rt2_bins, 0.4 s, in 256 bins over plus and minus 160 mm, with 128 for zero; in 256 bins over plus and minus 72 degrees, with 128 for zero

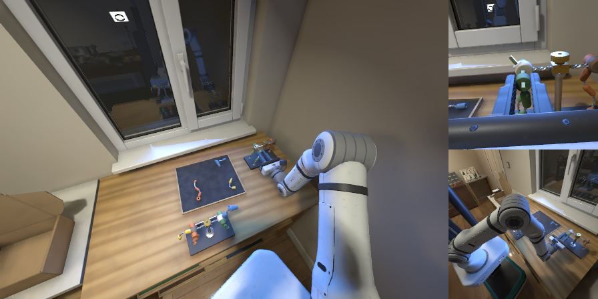R 467 511 935, 27 96 1, 96 -27 1, 18. Base. Head 52 47. Camera -27 212 1547, 42 53 -73, 78 -62 0

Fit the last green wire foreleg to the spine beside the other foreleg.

0 130 134 128 128 128 128 255 128 128 128 128 128
